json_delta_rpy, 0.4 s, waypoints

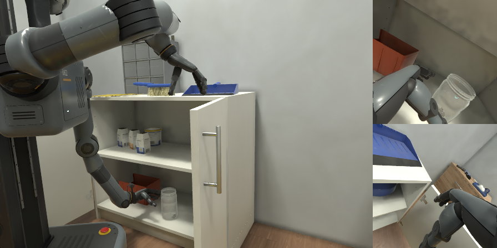R 499 77 809, 0 0 -100, 100 0 0, 96, tips 17 -13 122, 29 106 123, 6 107 125, -18 107 121. L 351 457 207, 91 -13 -40, -15 -99 0, 96, tips 17 22 117, 30 -111 121, 6 -117 119, -19 -117 115. Camera 411 -811 834, 9 98 -16, 99 -10 -3

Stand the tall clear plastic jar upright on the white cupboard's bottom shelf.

{"right": {"position": {"x": 0.1, "y": 0.0, "z": -0.1}}, "left": {"position": {"x": -72.1, "y": -4.2, "z": -0.1}, "rotation": {"roll": -0.2, "pitch": -1.4, "yaw": 0.0}, "thumb": {"thumb_x": 0.1, "thumb_y": 0.9, "thumb_z": -0.3}, "index": {"index_x": 0.9, "index_y": -4.7, "index_z": -3.4}, "middle": {"middle_x": 0.0, "middle_y": -0.1, "middle_z": -0.1}, "ring": {"ring_x": 0.0, "ring_y": -0.1, "ring_z": -0.1}}}
